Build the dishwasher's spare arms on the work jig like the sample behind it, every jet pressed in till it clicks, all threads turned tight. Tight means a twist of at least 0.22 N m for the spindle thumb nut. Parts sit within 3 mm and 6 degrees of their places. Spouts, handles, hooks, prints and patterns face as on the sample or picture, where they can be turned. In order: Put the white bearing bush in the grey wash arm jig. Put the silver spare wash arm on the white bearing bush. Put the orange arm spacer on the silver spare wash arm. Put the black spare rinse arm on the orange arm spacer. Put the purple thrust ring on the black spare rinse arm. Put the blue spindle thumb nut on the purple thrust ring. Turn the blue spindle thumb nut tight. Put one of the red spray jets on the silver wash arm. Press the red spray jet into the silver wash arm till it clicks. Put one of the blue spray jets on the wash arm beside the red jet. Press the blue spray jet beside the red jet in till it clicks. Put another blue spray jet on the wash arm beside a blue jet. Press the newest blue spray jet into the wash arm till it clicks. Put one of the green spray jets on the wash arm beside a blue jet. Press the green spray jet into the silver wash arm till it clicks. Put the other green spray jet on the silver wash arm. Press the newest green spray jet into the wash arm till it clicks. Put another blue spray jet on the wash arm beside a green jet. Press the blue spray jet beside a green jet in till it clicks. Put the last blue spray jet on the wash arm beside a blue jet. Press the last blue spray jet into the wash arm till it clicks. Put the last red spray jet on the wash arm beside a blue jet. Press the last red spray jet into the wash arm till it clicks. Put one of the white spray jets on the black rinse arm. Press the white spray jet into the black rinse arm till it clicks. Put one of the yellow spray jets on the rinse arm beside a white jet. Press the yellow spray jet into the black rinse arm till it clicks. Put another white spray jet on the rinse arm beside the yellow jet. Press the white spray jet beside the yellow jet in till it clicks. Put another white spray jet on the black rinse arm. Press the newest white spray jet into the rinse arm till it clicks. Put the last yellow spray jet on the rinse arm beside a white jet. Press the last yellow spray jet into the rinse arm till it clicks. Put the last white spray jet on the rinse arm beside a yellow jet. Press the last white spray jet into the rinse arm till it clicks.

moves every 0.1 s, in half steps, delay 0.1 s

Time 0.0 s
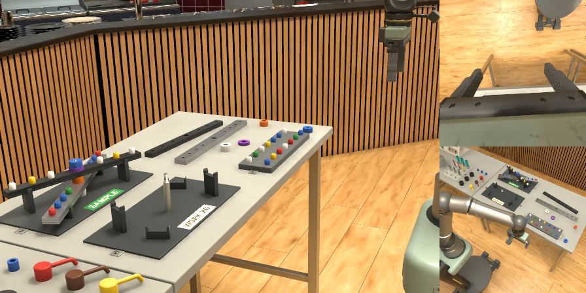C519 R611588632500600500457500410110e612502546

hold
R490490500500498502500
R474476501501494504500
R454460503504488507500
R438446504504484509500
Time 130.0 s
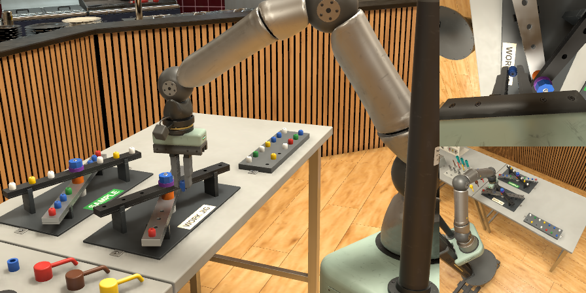C519 R470630554500600500404500528015e549532535

R448516421
R456528433
R473540458
R490542480
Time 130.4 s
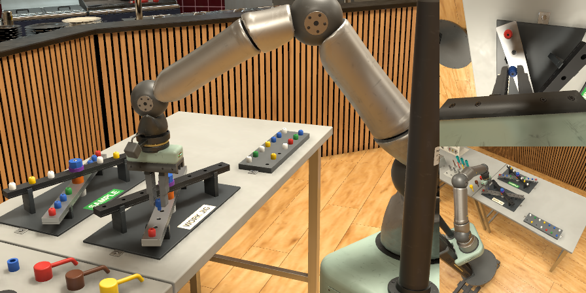C519 R461635540501600500404500528015e541537530

R497526495
hold
hold
hold
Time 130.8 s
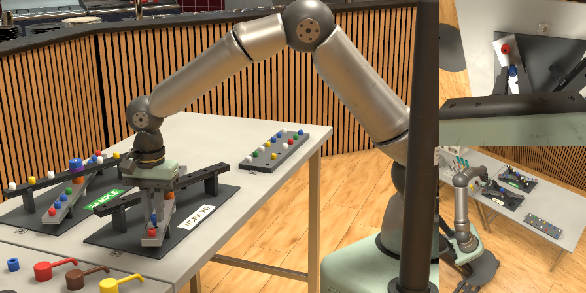C519 R460639539500600500404500528015e540538530

R500502502
R502504502
R502506500
R500508500
R500510500
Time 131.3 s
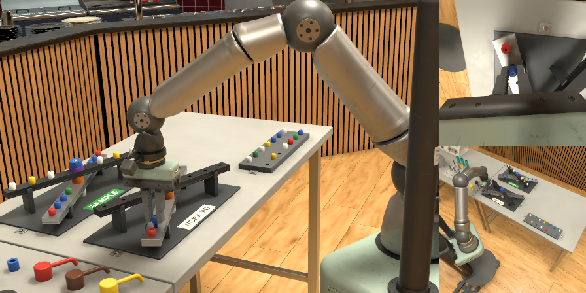C519 R460640539500600500404500528015e539538530

R500510500
R500506500
hold
hold
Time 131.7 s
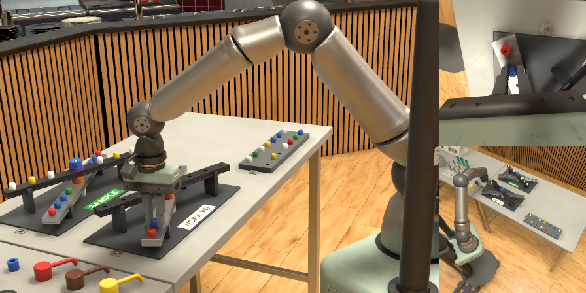C519 R460642539500600500404500528015e539539530

R500502500
R500504500500500500510
hold
hold
R500492500
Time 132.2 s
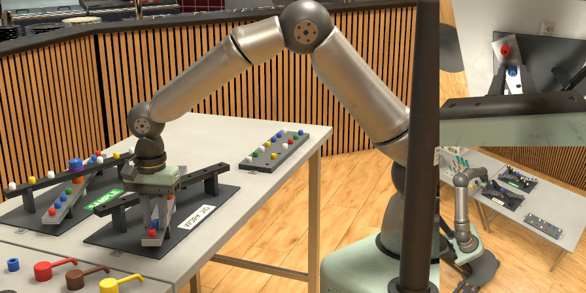C519 R460643539500600500404500528025e538539530

R500482500
R500480500
R500486500500502500475
hold
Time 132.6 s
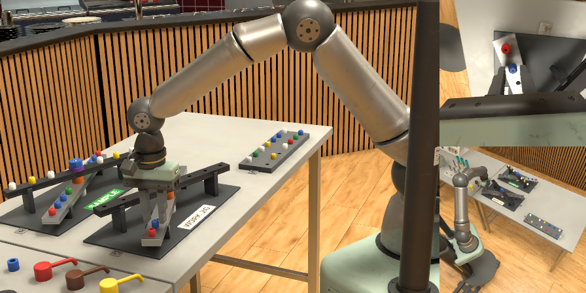C519 R460639539500600500404500529023e540538530

R500502500
R500510500
R500516500
R500522500
